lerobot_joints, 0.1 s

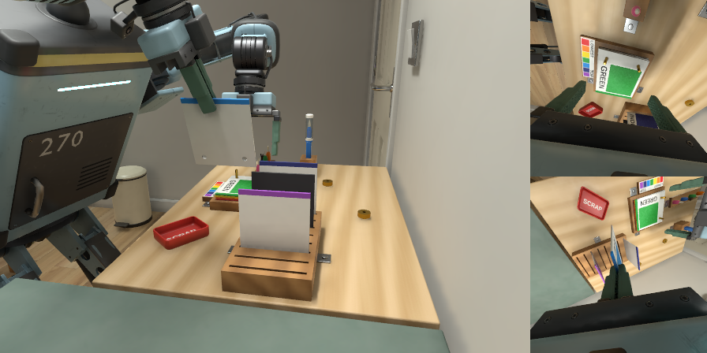R joints 145 37 -89 114 -72 74 -111, 457 -63 246, 19 36 -91, -20 92 32, 2. L joints 149 55 -114 132 103 -64 -6, 400 173 110, 7 -27 -96, 98 21 1, 110. Torso joints 359. Base. Camera 755 -526 320, -39 86 -33, 91 40 -2
{"right_j1.pos": 145.1, "right_j2.pos": 37.2, "right_j3.pos": -88.7, "right_j4.pos": 113.6, "right_j5.pos": -71.9, "right_j6.pos": 73.6, "right_j7.pos": -110.9, "right_grip.pos": 2, "left_j1.pos": 148.7, "left_j2.pos": 55.1, "left_j3.pos": -113.8, "left_j4.pos": 131.9, "left_j5.pos": 102.9, "left_j6.pos": -63.5, "left_j7.pos": -6.2, "left_grip.pos": 100, "t1.pos": 358.6, "forward.pos": 0.0, "left.pos": 0.0, "turn_left.pos": 0.0}

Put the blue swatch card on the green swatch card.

{"right_j1.pos": 141.3, "right_j2.pos": 35.7, "right_j3.pos": -86.6, "right_j4.pos": 116.0, "right_j5.pos": -73.4, "right_j6.pos": 65.7, "right_j7.pos": -105.6, "right_grip.pos": 0, "left_j1.pos": 148.0, "left_j2.pos": 60.5, "left_j3.pos": -110.2, "left_j4.pos": 132.5, "left_j5.pos": 106.6, "left_j6.pos": -59.3, "left_j7.pos": -10.4, "left_grip.pos": 100, "t1.pos": 358.5, "forward.pos": 0.0, "left.pos": 0.0, "turn_left.pos": 0.0}
